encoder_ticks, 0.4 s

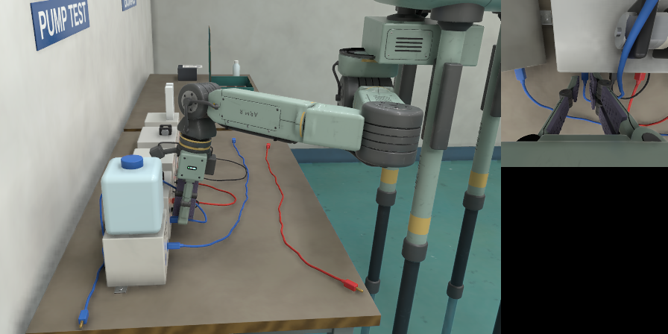R joints -91 94 87 124 91 83 -42, 618 194 49, 17 2 -99, 14 -99 0, 17. Torso joints 570. Base. Camera 458 1096 512, 2 -93 -36, -100 -3 2
1017,3118,3041,3460,3089,2988,1571,17,570,0,0,2048

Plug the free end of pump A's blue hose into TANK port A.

1001,3125,3026,3479,3075,2995,1566,20,570,0,0,2048
